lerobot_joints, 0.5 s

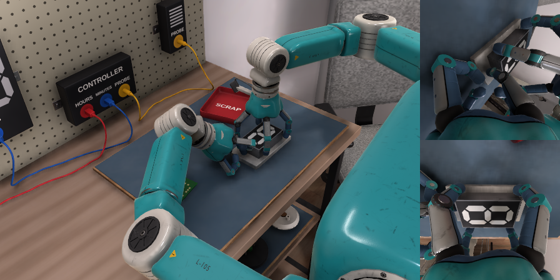R joints 67 55 -58 112 -98 95 28, 431 -213 47, 0 0 -100, -76 -65 -1, 103, tips 0 -60 124, 57 0 123, 0 57 123, -57 0 123. L joints 71 8 -54 61 -80 70 -17, 443 -146 37, -32 -67 -67, 44 -73 52, 5, tips 0 -1 123, 20 0 91, 0 -19 91, -20 0 91. Torso joints 358. Base. Camera 43 481 696, 48 -60 -64, -80 -60 -3
{"right_j1.pos": 67.2, "right_j2.pos": 55.3, "right_j3.pos": -57.9, "right_j4.pos": 112.2, "right_j5.pos": -97.6, "right_j6.pos": 94.9, "right_j7.pos": 28.0, "right_grip.pos": 82, "right_thumb_x.pos": 0.0, "right_thumb_y.pos": -59.7, "right_thumb_z.pos": 123.5, "right_index_x.pos": 56.5, "right_index_y.pos": 0.0, "right_index_z.pos": 123.1, "right_middle_x.pos": 0.0, "right_middle_y.pos": 57.0, "right_middle_z.pos": 123.1, "right_ring_x.pos": -56.5, "right_ring_y.pos": 0.0, "right_ring_z.pos": 123.1, "left_j1.pos": 71.3, "left_j2.pos": 7.7, "left_j3.pos": -54.2, "left_j4.pos": 60.9, "left_j5.pos": -79.8, "left_j6.pos": 69.6, "left_j7.pos": -17.1, "left_grip.pos": 4, "left_thumb_x.pos": 0.0, "left_thumb_y.pos": -0.5, "left_thumb_z.pos": 122.9, "left_index_x.pos": 19.6, "left_index_y.pos": 0.0, "left_index_z.pos": 90.7, "left_middle_x.pos": 0.0, "left_middle_y.pos": -19.3, "left_middle_z.pos": 91.1, "left_ring_x.pos": -19.5, "left_ring_y.pos": 0.0, "left_ring_z.pos": 91.1, "t1.pos": 358.1, "forward.pos": 0.0, "left.pos": 0.0, "turn_left.pos": 0.0}

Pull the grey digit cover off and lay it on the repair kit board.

{"right_j1.pos": 66.6, "right_j2.pos": 55.2, "right_j3.pos": -58.2, "right_j4.pos": 112.0, "right_j5.pos": -98.2, "right_j6.pos": 94.4, "right_j7.pos": 27.6, "right_grip.pos": 69, "right_thumb_x.pos": 0.0, "right_thumb_y.pos": -52.3, "right_thumb_z.pos": 123.5, "right_index_x.pos": 47.3, "right_index_y.pos": 0.0, "right_index_z.pos": 123.0, "right_middle_x.pos": 0.0, "right_middle_y.pos": 47.7, "right_middle_z.pos": 123.1, "right_ring_x.pos": -47.2, "right_ring_y.pos": 0.0, "right_ring_z.pos": 123.0, "left_j1.pos": 70.4, "left_j2.pos": 7.0, "left_j3.pos": -54.7, "left_j4.pos": 59.1, "left_j5.pos": -80.0, "left_j6.pos": 69.0, "left_j7.pos": -19.0, "left_grip.pos": 4, "left_thumb_x.pos": 0.0, "left_thumb_y.pos": -0.4, "left_thumb_z.pos": 122.9, "left_index_x.pos": 19.7, "left_index_y.pos": 0.0, "left_index_z.pos": 90.6, "left_middle_x.pos": 0.0, "left_middle_y.pos": -19.6, "left_middle_z.pos": 91.4, "left_ring_x.pos": -19.6, "left_ring_y.pos": 0.0, "left_ring_z.pos": 91.0, "t1.pos": 358.0, "forward.pos": 0.0, "left.pos": 0.0, "turn_left.pos": 0.0}
